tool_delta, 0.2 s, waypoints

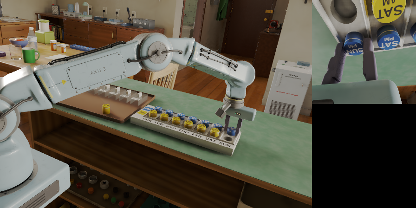R 294 418 818, 0 100 1, -89 0 46, 29. Base. Camera 469, 3 39 92, 100 -8 0

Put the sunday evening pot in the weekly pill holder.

R500500502500500500510 B500501500
